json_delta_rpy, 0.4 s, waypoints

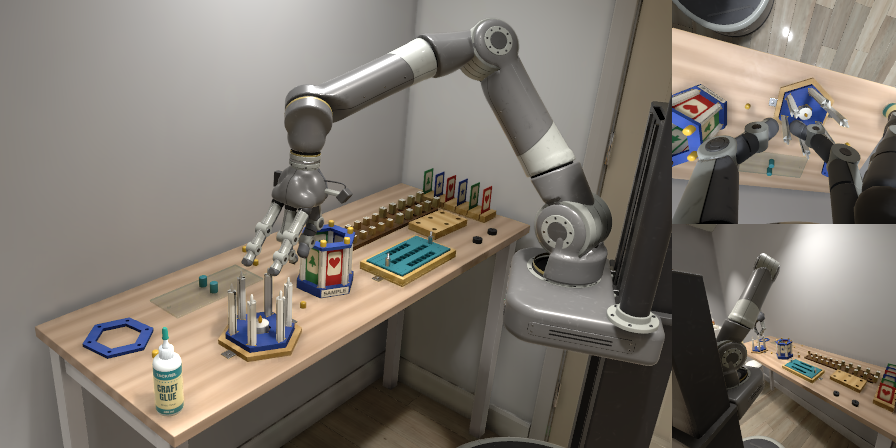R 575 187 184, 3 6 -100, 24 97 6, 13, tips 0 -19 176, 30 125 157, 0 17 178, -30 125 157. Base. Camera 173 1352 788, 25 -88 -40, -96 -29 4

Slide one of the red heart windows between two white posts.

{"arm": {"position": {"x": -58.4, "y": -140.6, "z": 0.4}, "rotation": {"roll": -0.8, "pitch": 0.8, "yaw": -20.7}, "thumb": {"thumb_x": 0.0, "thumb_y": 0.1, "thumb_z": 0.1}, "index": {"index_x": 0.0, "index_y": -0.3, "index_z": 0.3}, "middle": {"middle_x": 0.0, "middle_y": -0.5, "middle_z": -0.1}, "ring": {"ring_x": 0.0, "ring_y": -0.3, "ring_z": 0.3}}, "base": {"forward": 0.2, "left": 0.0, "turn_left": 0.0}}
